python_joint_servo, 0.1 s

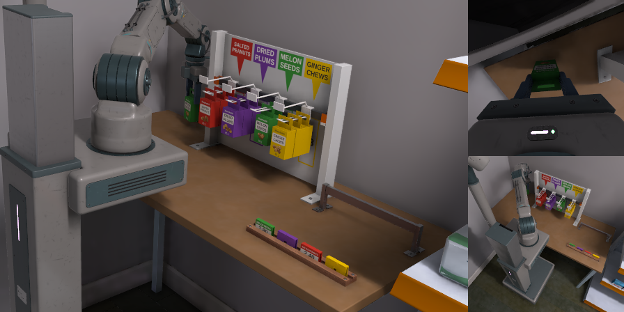R joints -43 67 -19 51 19 64 42, 623 402 105, 0 0 -100, -26 -97 0, 53. Torso joints 564. Base. Camera -724 -1176 707, 66 66 -36, 73 -68 8
arm.servo_j([-0.751, 1.172, -0.324, 0.890, 0.333, 1.124, 0.732])
arm.gripper.move(0.053)
torso.move(0.564)
base.move(0.000, 0.000, 0.000)

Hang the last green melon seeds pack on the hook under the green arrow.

arm.servo_j([-0.767, 1.111, -0.369, 0.874, 0.354, 1.209, 0.726])
arm.gripper.move(0.052)
base.move(0.000, 0.000, 0.001)
